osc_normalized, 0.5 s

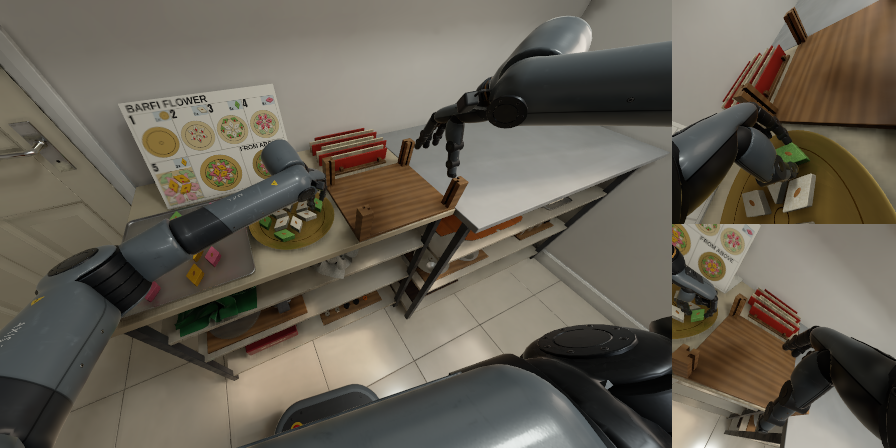R 498 -347 229, 0 0 -100, 100 0 0, 96, tips 17 -13 122, 29 106 123, 6 107 125, -18 107 121. L 636 -91 35, 0 1 -100, -79 61 0, 15, tips 16 -22 124, 25 -65 125, 6 -44 66, -13 -41 59. Camera 126 -20 498, 65 -17 -74, -25 -97 0

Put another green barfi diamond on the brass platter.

[0.000, 0.000, 0.000, 0.000, 0.000, 0.000, -1.00, 0.000, 0.000, 0.000, 0.000, 0.000, 0.000, 0.000, 0.000, 0.000, 0.000, 0.000, 0.000, 0.003, 0.001, -0.064, 0.000, 0.000, 0.000, 0.98, 0.003, 0.027, 0.004, 0.003, -0.026, 0.007, 0.000, -0.003, -0.006, -0.001, -0.006, -0.003]
